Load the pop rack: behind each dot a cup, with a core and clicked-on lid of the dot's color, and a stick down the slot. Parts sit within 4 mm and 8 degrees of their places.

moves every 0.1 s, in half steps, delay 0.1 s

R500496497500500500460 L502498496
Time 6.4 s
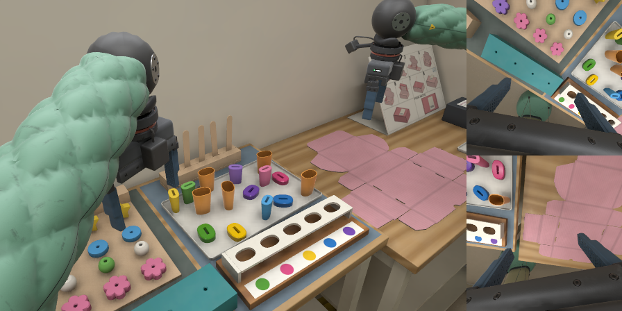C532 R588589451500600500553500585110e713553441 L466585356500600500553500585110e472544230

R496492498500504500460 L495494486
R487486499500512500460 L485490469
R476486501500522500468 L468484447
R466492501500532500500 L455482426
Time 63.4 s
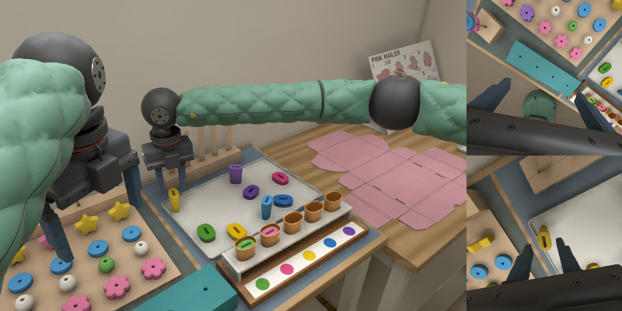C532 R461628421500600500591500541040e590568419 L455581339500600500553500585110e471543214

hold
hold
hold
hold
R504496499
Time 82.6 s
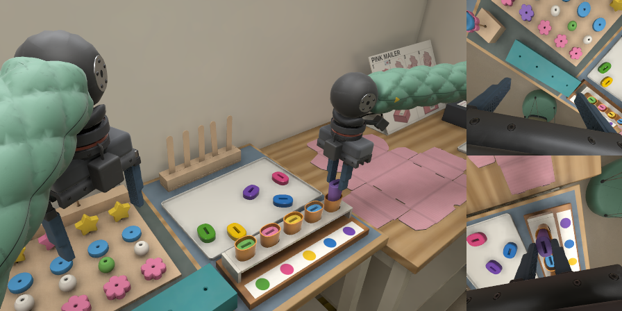C532 R558617409500600500554500416024e679567446 L455581339500600500553500585110e471543214

R500522497
R502510496
hold
hold
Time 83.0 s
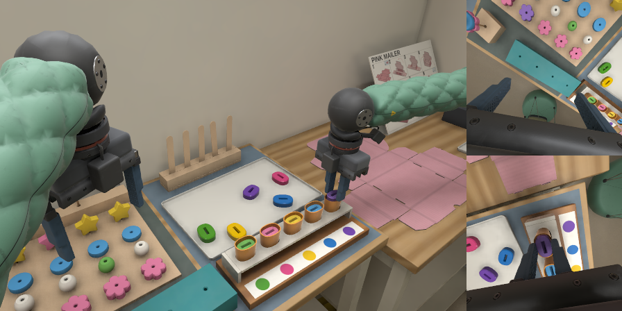C532 R558624409500600500554500416024e680568446 L455581339500600500553500585110e471543214

hold
R499496498500500500516
hold
R500496497
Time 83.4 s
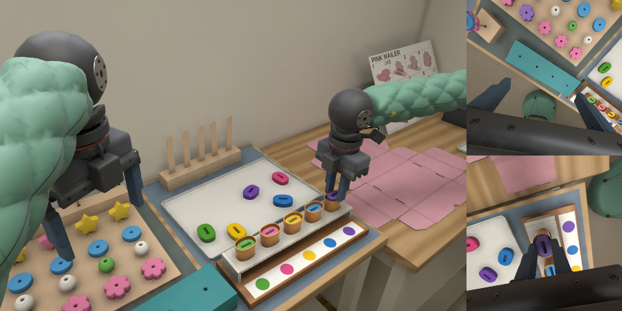C532 R558624409500600500554500416024e680568446 L455581339500600500553500585110e471543214

hold
R499488496500498500500
R492472496500496500500
R478464494500488500500
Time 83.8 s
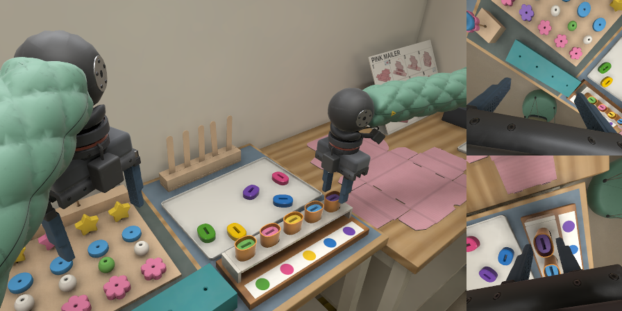C532 R558624409500600500555500416040e679568446 L455581339500600500553500585110e471543214

R457468492500476500500
R440478489500466500500
R433490487500462500500
R432496485500460500513
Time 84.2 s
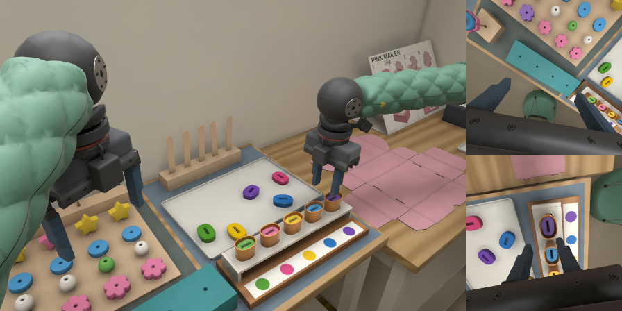C532 R550618408500600500567500426040e671568446 L455580339500600500553500585110e471543214

R433500487500460500500
R433502487500460500500
R433504487501462502500e419506488
R431506487501462502500
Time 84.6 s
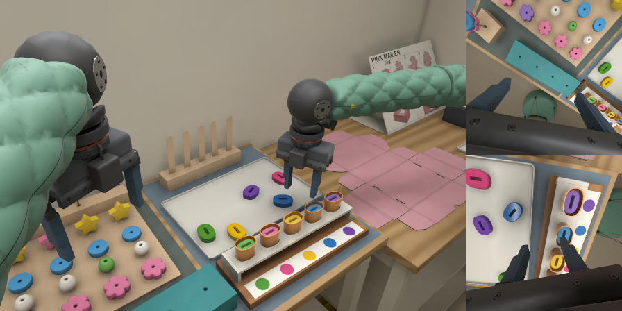C532 R536619406501600500585499448053e656570445 L455581339500600500553500585110e471543214

R431508487501462502500
R432510485500460500500
R432510488500460500500
R432512488501462502500
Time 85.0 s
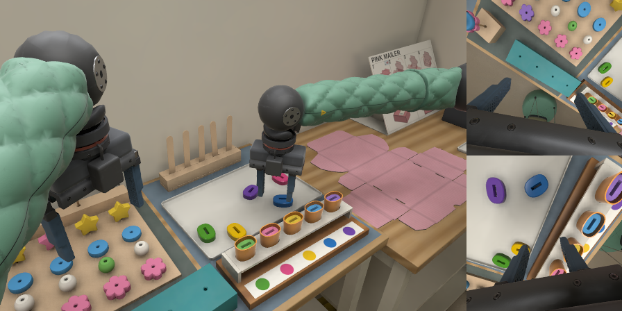C532 R521621404500600500597500474053e642570442 L455581339500600500553500585110e471543214

R433514487501462502500
R432516485501460502500
R433518487500462500500
R432520488500462500500
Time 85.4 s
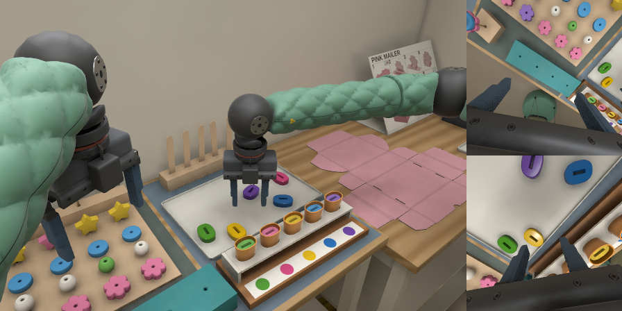C532 R506624402500600500600500502053e628572439 L455581339500600500553500585110e471543214

R432522488501462502500
R433526487501462502500
R436534487500462500500
R447536489500468500500
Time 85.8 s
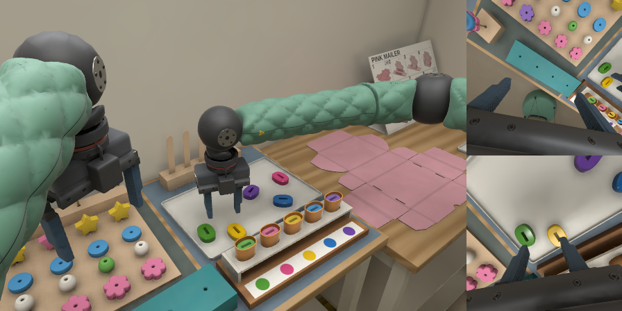C532 R492630400500600500595500530053e614573433 L455581339500600500553500585110e471543214

R462536493501478502500
R482524496500488503500
R496510498
hold
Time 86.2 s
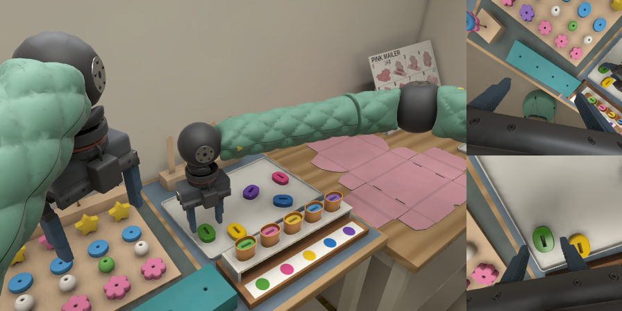C532 R483638399501600500589500546053e607576428 L455581339500600500553500585110e471543214

hold
hold
R500506500502498499500
R500514500
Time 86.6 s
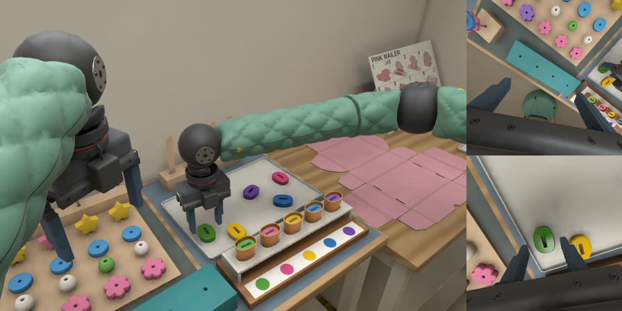C532 R483638399500600500588500547053e607576428 L455581339500600500553500585110e471543214

R502518499500498500500
R503516500
R503510500
hold
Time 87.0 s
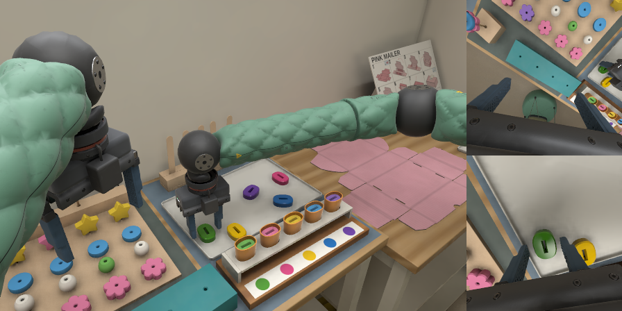C532 R483642399500600500588500548053e606578428 L455581339500600500553500585110e471543214

hold
R502498499500500500477
hold
hold
hold
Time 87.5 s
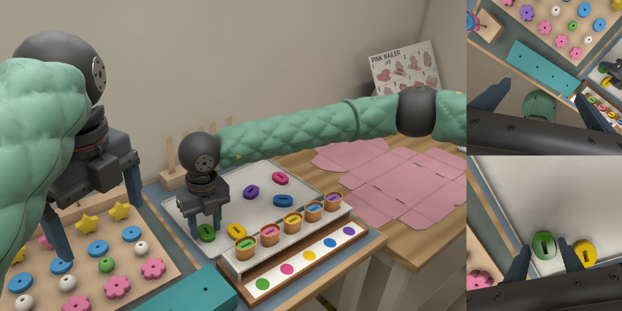C532 R483643399500600500588500548038e606578428 L455581339500600500553500585110e471543214

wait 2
R503486498
R503466498501502502490
R505450494501508502500
R512446486500520500500
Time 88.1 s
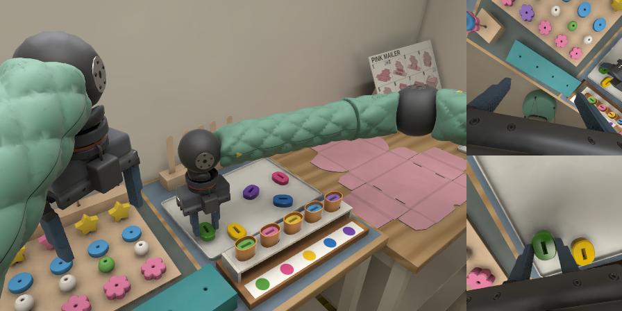C532 R483640399500600500588500547038e607577428 L455581339500600500553500585110e471543214

R517450480500530500500
R522458476500536500500
R522466476499538498500
R522472476499540498500
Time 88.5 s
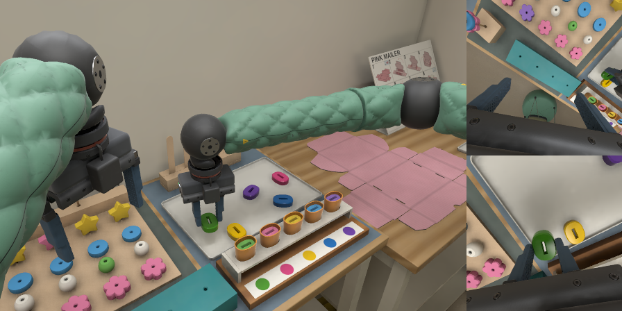C532 R486630395500600500595500530037e608574430 L455581339500600500553500585110e471543214

R522476476500538500500
R524476475500538500500
R523476473500538500500
R524478475500540500500
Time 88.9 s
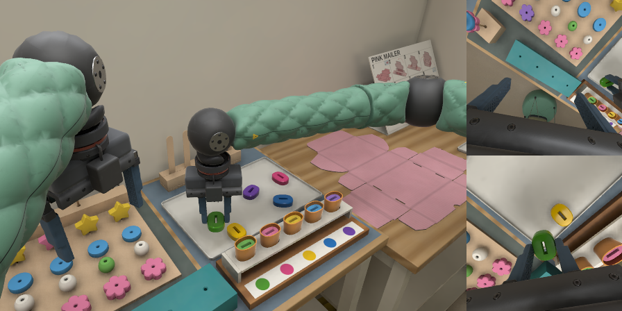C532 R490625390500600500600500502037e611573431 L455581339500600500553500585110e471543214

R522482476500538500500
R522484476500538500500
R522484476500538500500
R524484475500538500500
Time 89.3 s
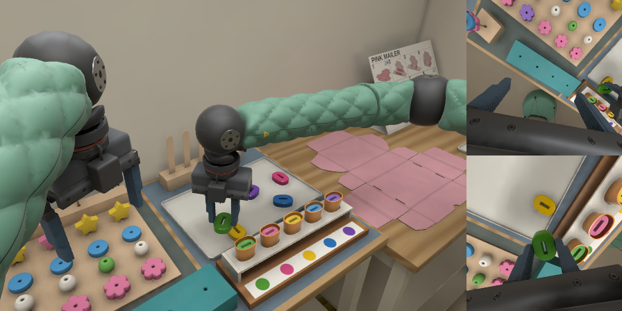C532 R494622385500600500597500474037e612573432 L455581339500600500553500585110e471543214

R524484475500538500500
R524486475499538498500
R522488476499538498500e496502498
R521490475500538500500
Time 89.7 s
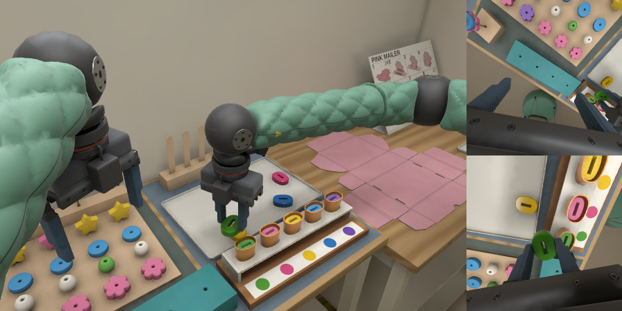C532 R499619380500600500585500448037e614574433 L455581339500600500553500585110e471543214

R521490475500538500500
R523494473500538500500
R520500480500534500500
R515506484500526500500
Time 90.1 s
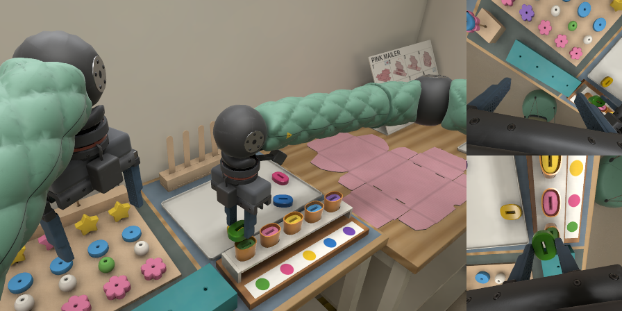C532 R503618375500600500568500427037e615574433 L455581339500600500553500585110e471543214

R510508490500516500500
hold
hold
hold
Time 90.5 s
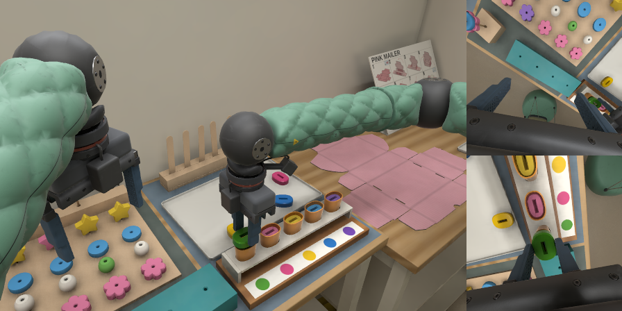C532 R505620373500600500557500418037e616576433 L455581339500600500553500585110e471543214

R503504500
R504510499500498500500
R504516499
R502516499
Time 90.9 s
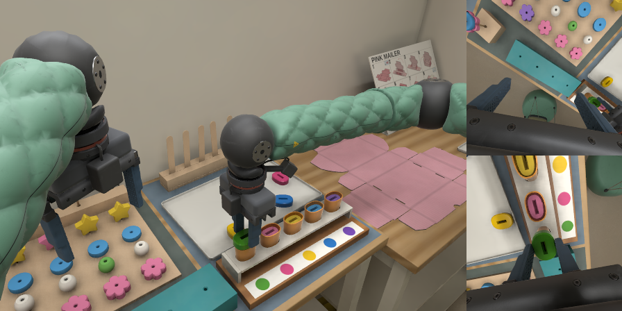C532 R505621373500600500558500419037e616576433 L455581339500600500553500585110e471543214

R502518499
R502516499
R502516499
R502524499
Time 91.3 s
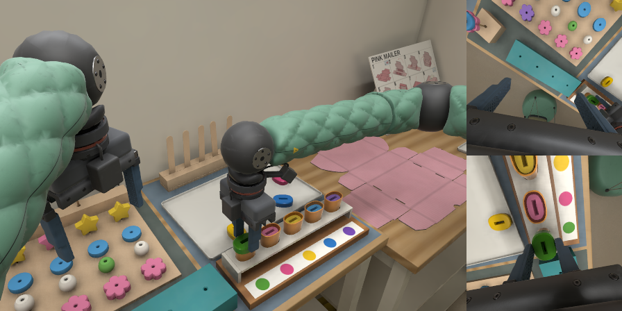C532 R505624373500600500558500419037e617578433 L455580339500600500553500585110e471543214

R502524499
R502522499
R502514499
R502504499
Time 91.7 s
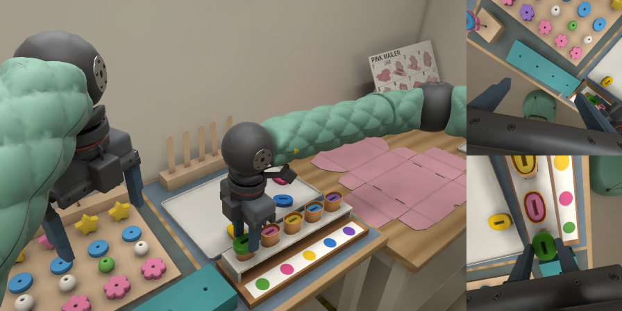C532 R505624373500600500558500419037e617578433 L455580339500600500553500585110e471543214

hold
R503504498
hold
hold
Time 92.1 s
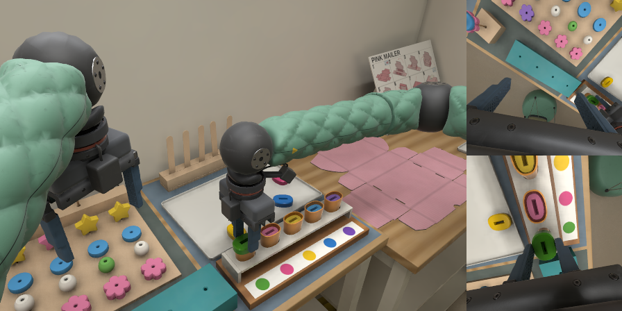C532 R505624373500600500558500419037e617578433 L455581339500600500553500585110e471543214

R502496499
hold
hold
hold
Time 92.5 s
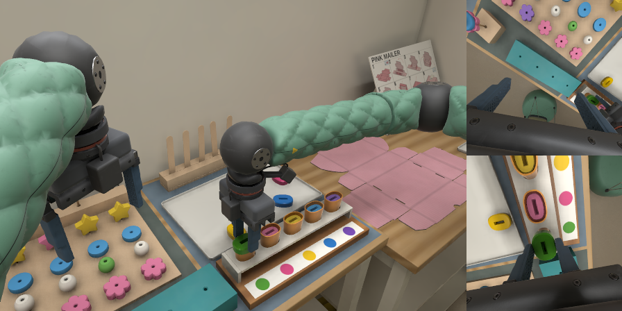C532 R505624373500600500558500419037e617578433 L455581339500600500553500585110e471543214

R503498498500500500516
hold
hold
hold
R502494499
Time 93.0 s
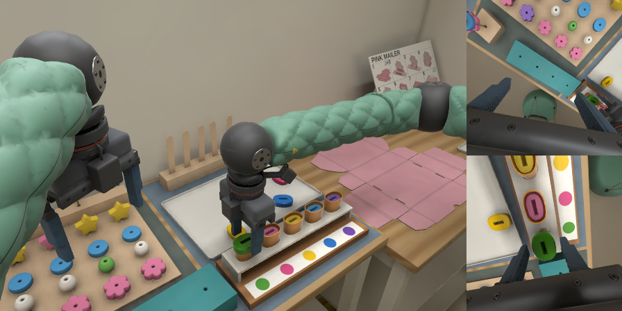C532 R505624373500600500558500419053e617578433 L455580339500600500553500585110e471543214

R502482499
R503468500
R508462514501508502500
R515464534500520500500
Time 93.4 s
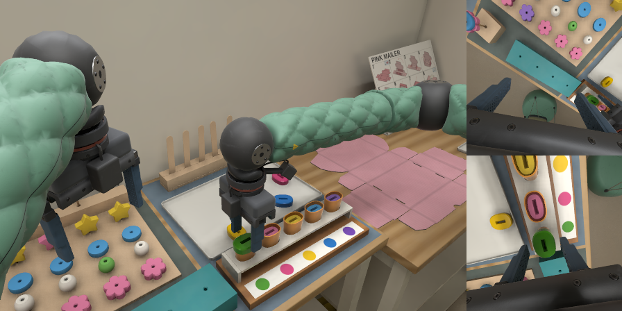C532 R505621373500600500558499419053e616576433 L455581339500600500553500585110e471543214

R519472553500530500500
R522484563500534500500
R527494570500538500500
R527500570500538500500
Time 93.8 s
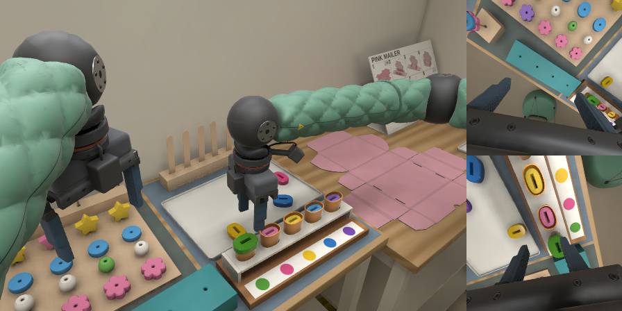C532 R509616383500600500542500409053e623574436 L455581339500600500553500585110e471543214

R525502568500538500500
R524504569502540499500
R523506565502538499500
R524508567500538500500
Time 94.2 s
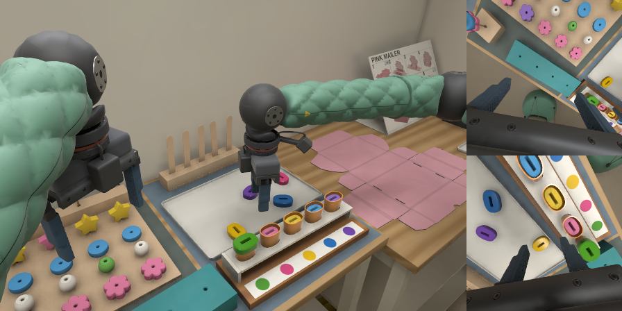C532 R514617398500600500515500401053e633574440 L455581339500600500553500585110e471543214

R524508567500538500500
R525510568501538502500
R524512567503538500500
R523512565502538499500
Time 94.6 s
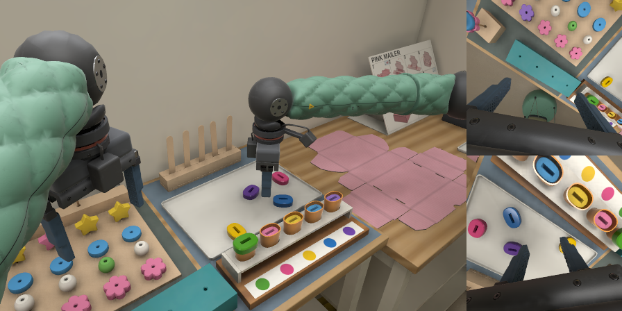C532 R519620413500600500486500401053e642575442 L455581339500600500553500585110e471543214

R521514566500538500500
R524516569500538500500
R524518567500538500500
R524520567500538500500
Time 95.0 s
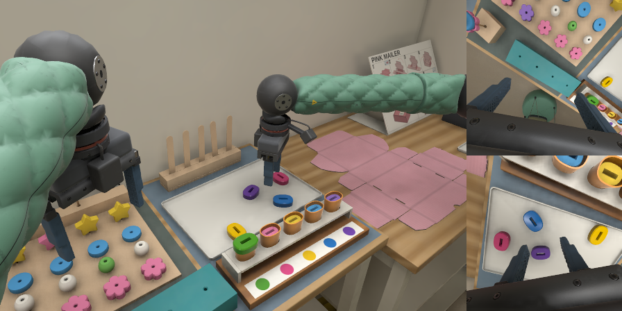C532 R524623428500600499460500408053e650576443 L455581339500600500553500585110e471543214

R525522564503536500500e511502502
R524524567503538500500
R523530565500538500500
R521536562500536500500
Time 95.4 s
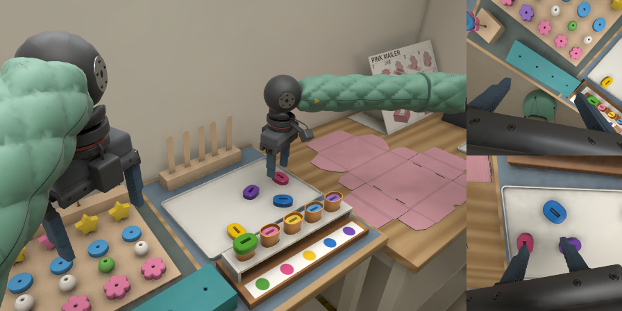C532 R529629442500600500436500423053e656576444 L455581339500600500553500585110e471543214

R518538549500528500500
R513534528500516500500
R507520512503508500500
R501504502
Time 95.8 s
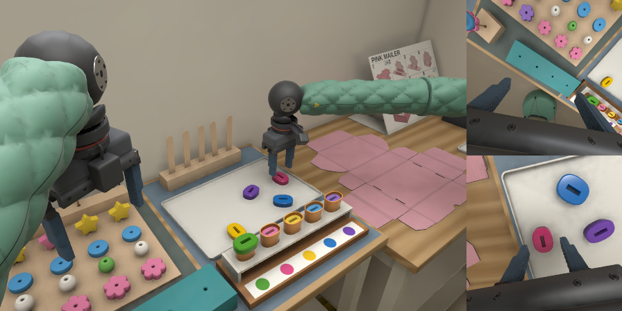C532 R533637453500600499422499438053e660578444 L455581339500600500553500585110e471543214

hold
hold
R501504494500502500500
R502512493500504500500
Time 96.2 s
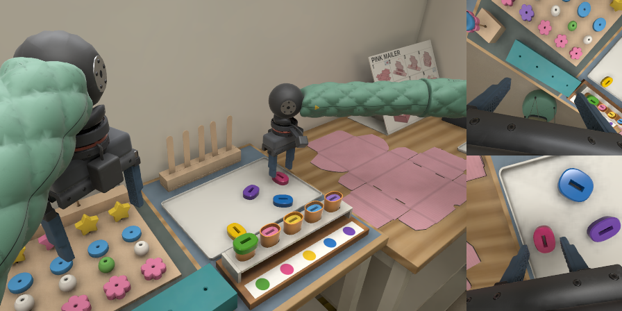C532 R533638453500600500421500439053e660578444 L455581339500600500553500585110e471543214

R501518494500504500500
R502516496
R500510497
hold
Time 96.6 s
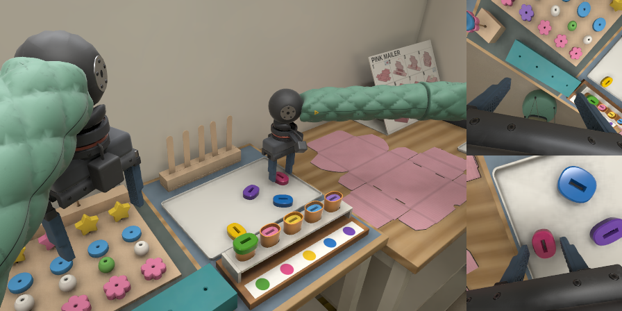C532 R533642453500600500420500440053e660580444 L455581339500600500553500585110e471543214

hold
R500496497500500500477
hold
hold
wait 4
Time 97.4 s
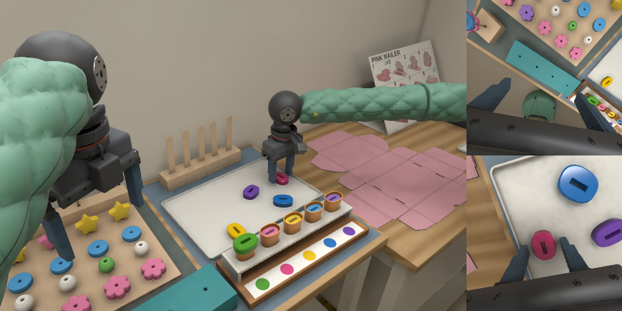C532 R533643453500600500420500440053e660580443 L455581339500600500553500585110e471543214

hold
hold
hold
R502492499
R502474496500500500490
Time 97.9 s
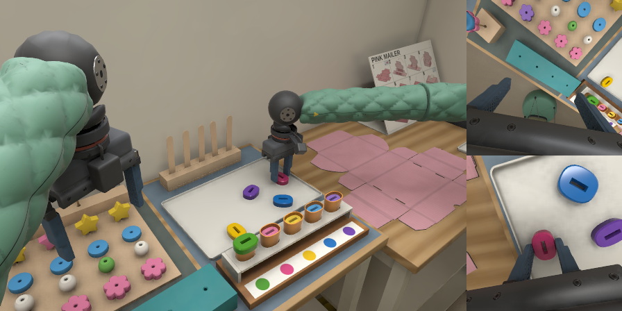C532 R533643453500600500420500440038e660580443 L455581339500600500553500585110e471543214

R501456492500496500500
R495444474500484500500
R492444452500472500500
R488450437500464500500
